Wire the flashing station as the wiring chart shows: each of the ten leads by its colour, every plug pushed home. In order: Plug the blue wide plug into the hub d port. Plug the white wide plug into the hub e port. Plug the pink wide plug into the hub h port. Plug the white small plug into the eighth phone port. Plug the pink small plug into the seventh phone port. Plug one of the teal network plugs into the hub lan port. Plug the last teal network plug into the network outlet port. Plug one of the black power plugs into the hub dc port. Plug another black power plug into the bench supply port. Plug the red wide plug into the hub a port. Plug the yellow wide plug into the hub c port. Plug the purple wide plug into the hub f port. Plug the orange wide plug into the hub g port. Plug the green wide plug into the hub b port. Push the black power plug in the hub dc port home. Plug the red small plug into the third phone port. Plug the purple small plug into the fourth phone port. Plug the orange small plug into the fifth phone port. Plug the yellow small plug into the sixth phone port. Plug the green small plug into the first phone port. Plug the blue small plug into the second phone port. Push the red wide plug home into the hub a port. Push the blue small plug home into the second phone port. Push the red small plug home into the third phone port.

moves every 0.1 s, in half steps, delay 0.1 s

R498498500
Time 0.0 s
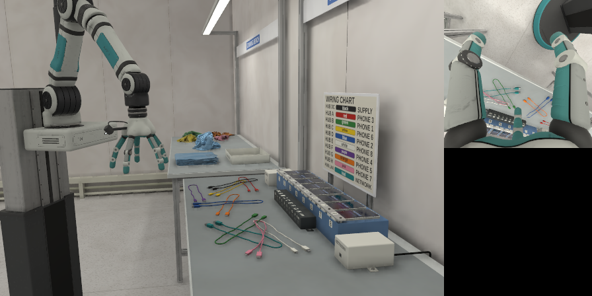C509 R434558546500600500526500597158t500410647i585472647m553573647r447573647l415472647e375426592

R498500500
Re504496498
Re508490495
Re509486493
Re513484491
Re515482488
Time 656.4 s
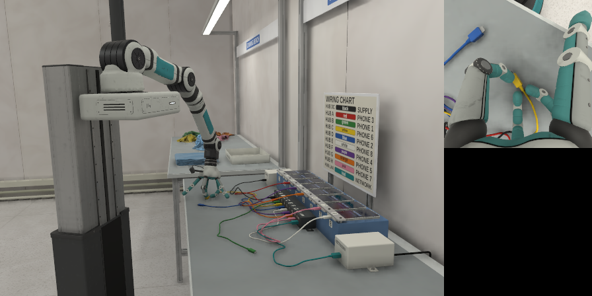C509 R479627678490595470531532589028t500477633i608465634m513517632r487517632l390465632e458490636

R498504496t500509500m495495501r505494501
R495506494t500511499m493493500
Rt500505500m495497500r505497500
Rt500504500m496497500r504497500
Rt500501499i504499496m499500498r503499498l497499497
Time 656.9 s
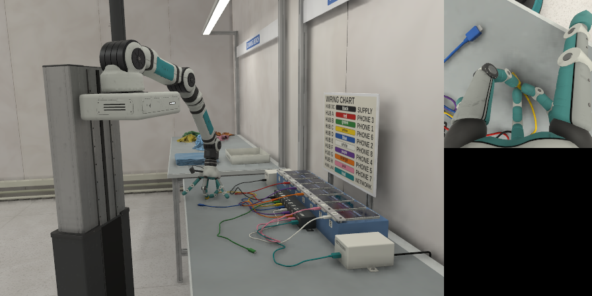C509 R479627679490595470531532589011t500487632i608465633m509511633r490511633l390465632e458491636

Rt500502498i501500499m498499497r503497497l501500500
Ri498500502l503501503
R497504492t500502499i496501503m497498498r504497498l504501504
Ri497501503l503501503
Ri497501502l503501502
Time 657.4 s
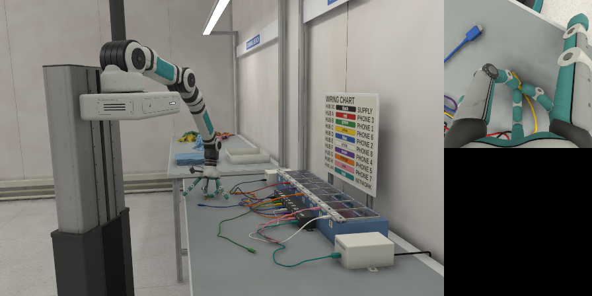C509 R479627679490595470531532589009t500490630i605466636m509510632r491510632l395466636e458491636

Ri496501503r503498498
Ri498501501l502500501
Rl504501503
Ri502499498l505501503
hold
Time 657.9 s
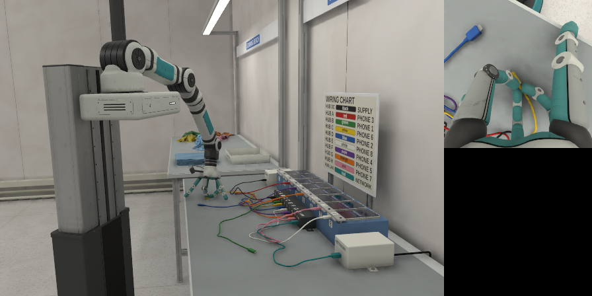C509 R479627679490595470531532589008t500490630i598468641m509510632r491509632l399467639e458491636

Rl501501501
R497496490l502501501
R497488490
R501478490500496500500l501500500
R503468488498494500500l502500501
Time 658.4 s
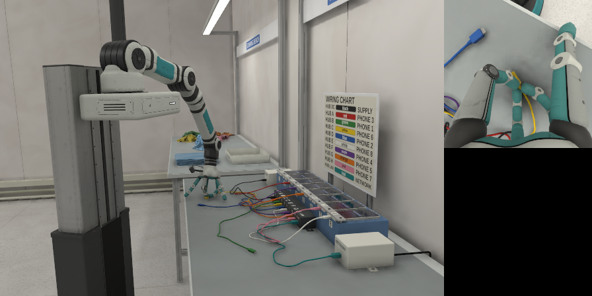C509 R479626678490595469531533589008t500490630i597468642m509510632r491509632l404469642e458490636

R506454477496492500500t500499501i506498496m498500499r503499499
R511440469496490502500i507498495l500500499
R513434467496488502500m497499499l498500499
R513436467494486501500t500500501r503499498
R509444471494488501500t500501500l499500500
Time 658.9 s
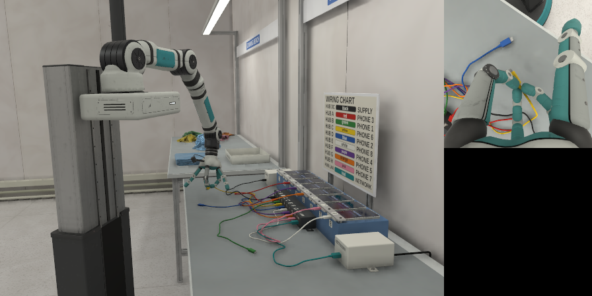C509 R481612671492594466522535591008t500490631i601467639m509510632r491509633l403469641e460473636

R506456477496492500500i502499499m497498498r503498498l502501501
R505476485
R501492494i501500499l502501501
Rt500501500i499500500l502500501
Ri498501502
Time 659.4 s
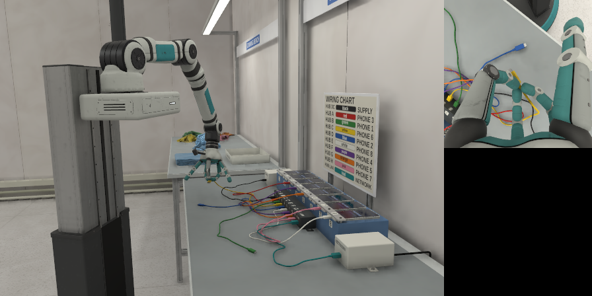C509 R483604667493593463517537591007t500491630i602467638m509509632r491509633l405469642e461464635

R498498498i496501503m496498498
Ri496502503r504498498
Ri499500501 B501497500
B505488500
B511475500
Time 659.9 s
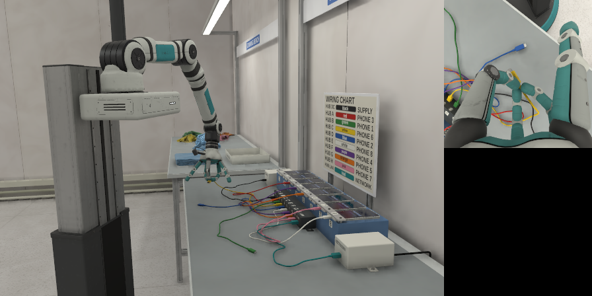C509 R483604667493593463517538591006t500492630i599468640m509509633r491508633l406469643e461464635

Ri502499498 B516463500
B519453500
Ri503499498 B522448500
Ri499501501l499500499 B523446500
B522448500
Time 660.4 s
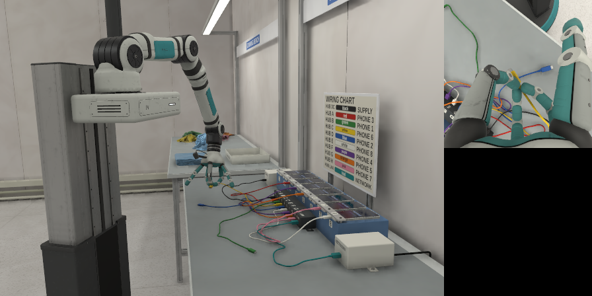C509 R486604640493593463517537591006t500492630i602466638m509509633r491508633l406469643e464463612

Ri500501500l498500499 B520454500
Ri502499499l498499499 B516462500
B511473500
Rl499499499 B506486500
Ri501500499
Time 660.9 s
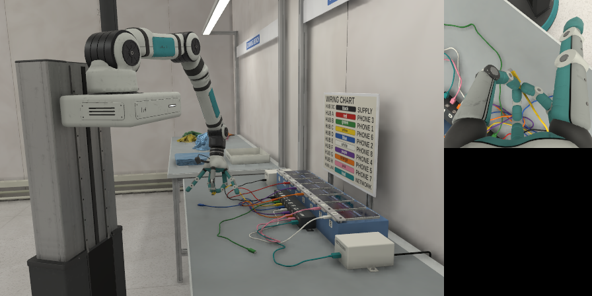C509 R490604618493593463517537591006t500492630i602467638m509509633r491508633l404469641e468464587

B500499500
Rl499500500
B501498500
B502496500
B502495500
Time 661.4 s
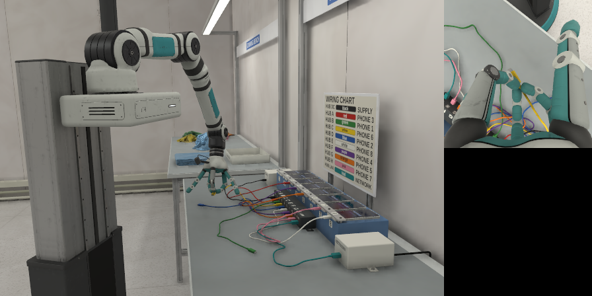C509 R490604617493593463517538591006t500492630i600468640m509509633r491508633l402468641e468464585

B502495500
B502494500
B503494500
B503493500
Ri504498497 B503493500
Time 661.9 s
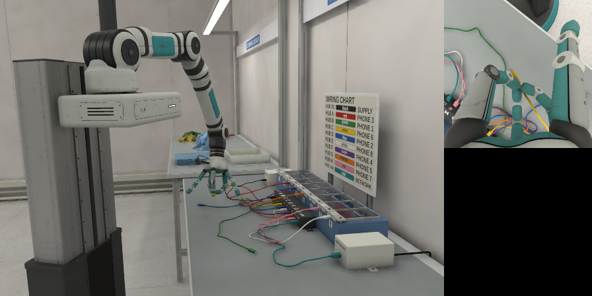C509 R490604614493593463517537591006t500492630i600468640m509509633r491508633l403468641e468464582

B503492500
B504492500
B504491500
B504491500
B504490500
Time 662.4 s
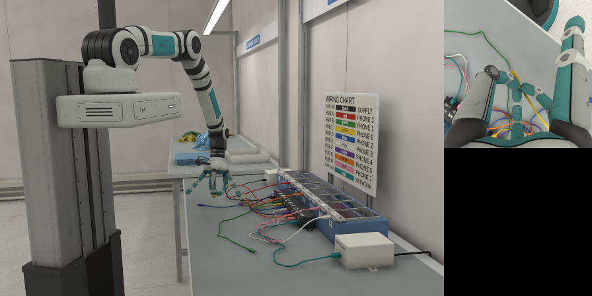C509 R491604609493593463517538591006t500492630i604466637m509509633r491508633l403468641e469464577

B504490500
B504491500
B504491500
B504490500
B504490500
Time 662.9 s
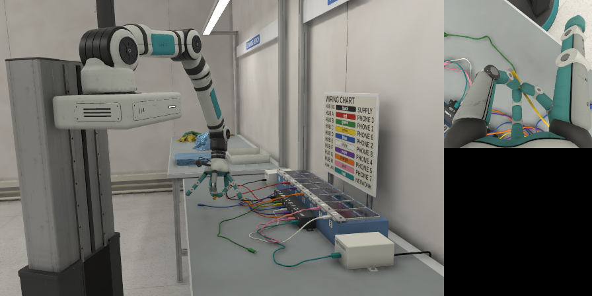C509 R492604603493593463517538591006t500492630i604466637m509509633r491508633l403468641e470464571

B504491500
B504491500
B504491500
B503492500
B503492500
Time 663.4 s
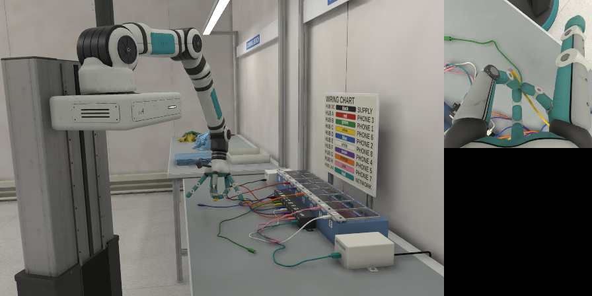C509 R493604597493593463517537591006t500492630i604466637m509509633r491508633l403468641e471464566

B503493500
B503493500
B503494500
B502495500
B502495500
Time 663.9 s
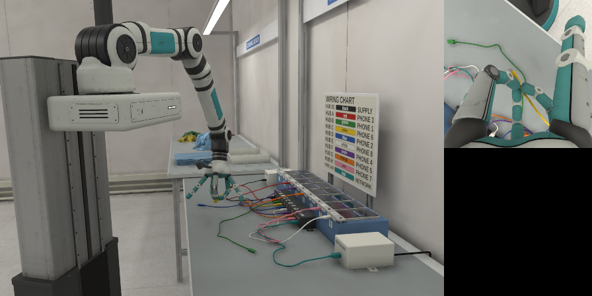C509 R493604593493593463517537591006t500492630i604466637m509509633r491508633l403468641e471464562

B502496500
B501497500
B501498500
hold
hold
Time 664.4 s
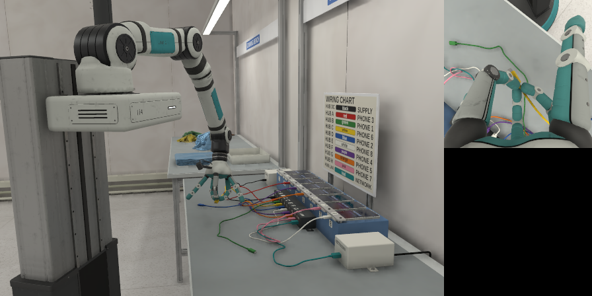C509 R494604591493593463517537591006t500492630i604466637m509509633r491508633l403468641e472464559

hold
hold
hold
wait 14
R507496489500490500500
R518496478498480500500
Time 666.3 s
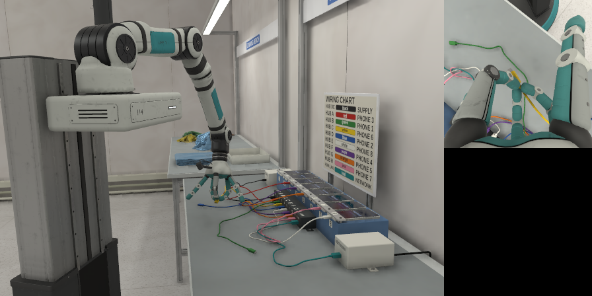C509 R494604591493593463517537591006t500492630i604466637m509509633r491508633l403468641e472464559

R527494467498470500500
R534492458498462500500
R538492456498456500500
R540492456496456498500
R540492460496456498500
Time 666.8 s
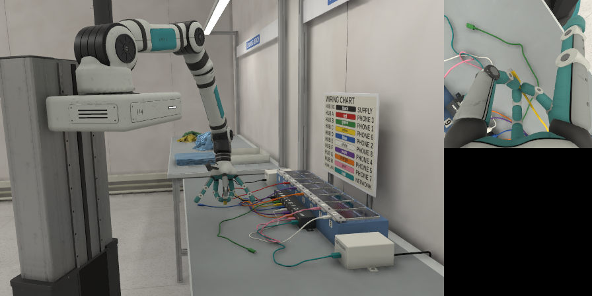C509 R503603581506592461484539591006t500492630i604466637m509509633r491508633l403468641e474458557

R539494464498456498500
R541494468498456498500
R541494470496456496500l499500499
R541494472498456496500
R542494476498454498500
